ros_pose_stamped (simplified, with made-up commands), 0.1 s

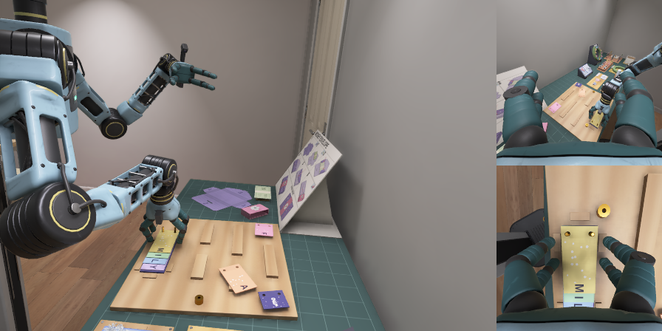R 322 -116 36, 14 28 -95, 90 -43 0, 66, tips 19 -41 131, 19 41 131, -19 40 131, -19 -40 131. L 452 76 453, 10 -98 -16, -99 -11 8, 112, tips 19 66 131, 19 -66 131, -19 -66 131, -19 66 131. Base. Camera 152 -887 481, 45 84 -29, 89 -45 7
right_pose: {position: {x: 0.3223, y: -0.1164, z: 0.0361}, orientation: {x: -0.836, y: -0.525, z: -0.135, w: 0.084}}
right_gripper: {position: 0.0662}
right_thumb: {thumb_x: 0.0186, thumb_y: -0.0414, thumb_z: 0.1309}
right_index: {index_x: 0.0186, index_y: 0.0410, index_z: 0.1309}
right_middle: {middle_x: -0.0186, middle_y: 0.0402, middle_z: 0.1312}
right_ring: {ring_x: -0.0186, ring_y: -0.0400, ring_z: 0.1310}
left_pose: {position: {x: 0.4519, y: 0.0762, z: 0.4528}, orientation: {x: 0.584, y: -0.490, z: 0.462, w: 0.454}}
left_gripper: {position: 0.1117}
left_thumb: {thumb_x: 0.0186, thumb_y: 0.0661, thumb_z: 0.1310}
left_index: {index_x: 0.0186, index_y: -0.0662, index_z: 0.1310}
left_middle: {middle_x: -0.0186, middle_y: -0.0662, middle_z: 0.1310}
left_ring: {ring_x: -0.0186, ring_y: 0.0662, ring_z: 0.1310}
base: {forward: 0.0000, left: 0.0000, turn_left: 0.000}

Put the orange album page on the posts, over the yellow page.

right_pose: {position: {x: 0.3223, y: -0.1162, z: 0.0456}, orientation: {x: -0.836, y: -0.525, z: -0.135, w: 0.084}}
right_gripper: {position: 0.0663}
right_thumb: {thumb_x: 0.0186, thumb_y: -0.0416, thumb_z: 0.1309}
right_index: {index_x: 0.0186, index_y: 0.0412, index_z: 0.1308}
right_middle: {middle_x: -0.0186, middle_y: 0.0415, middle_z: 0.1312}
right_ring: {ring_x: -0.0186, ring_y: -0.0413, ring_z: 0.1310}
left_pose: {position: {x: 0.4520, y: 0.0763, z: 0.4528}, orientation: {x: 0.584, y: -0.490, z: 0.462, w: 0.454}}
base: {forward: -0.0001, left: 0.0001, turn_left: 0.000}
